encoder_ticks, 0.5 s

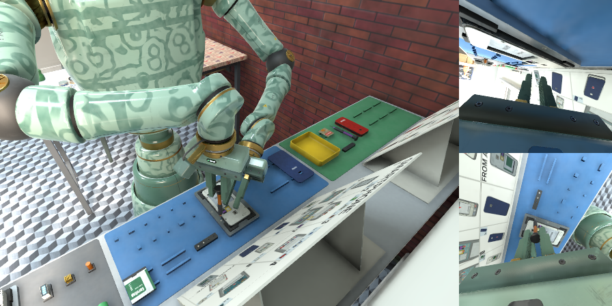R joints 79 16 -85 83 108 -107 -21, 488 -45 133, 0 -1 -100, -85 -53 0, 17. L joints 41 33 -73 95 46 -18 6, 472 0 51, 45 -76 -46, 86 51 1, 16. Torso joints 370. Base. Camera 793 -236 542, -62 45 -64, 59 80 -1
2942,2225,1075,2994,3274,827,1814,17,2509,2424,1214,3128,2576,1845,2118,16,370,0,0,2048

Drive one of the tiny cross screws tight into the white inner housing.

2934,2194,1069,2977,3259,836,1824,0,2508,2424,1215,3128,2575,1845,2119,16,370,0,0,2048
